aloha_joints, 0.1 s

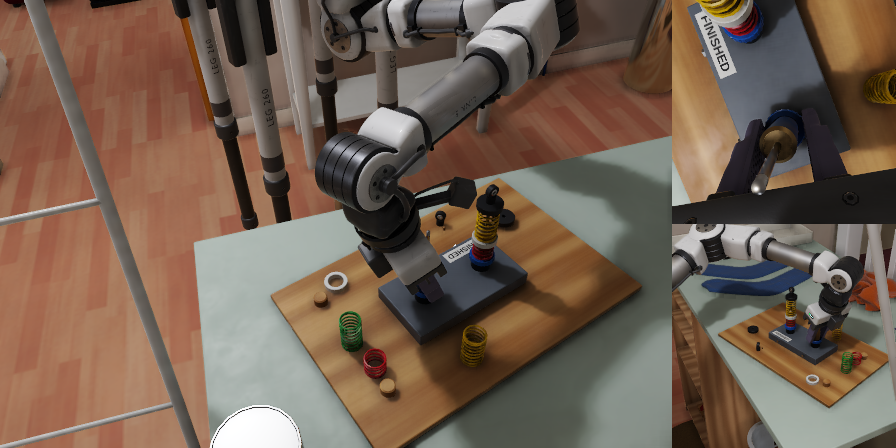R joints -13 110 93 95 79 106 -157, 691 -224 63, 8 36 -93, 98 -21 0, 31. Torso joints 637. Base. Camera 1026 -535 624, -61 35 -71, 56 83 -8
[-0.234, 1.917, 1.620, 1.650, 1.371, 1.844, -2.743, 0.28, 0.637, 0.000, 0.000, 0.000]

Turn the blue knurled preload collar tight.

[-0.256, 1.922, 1.604, 1.709, 1.420, 1.812, -2.588, 0.22, 0.637, 0.000, 0.000, 0.000]
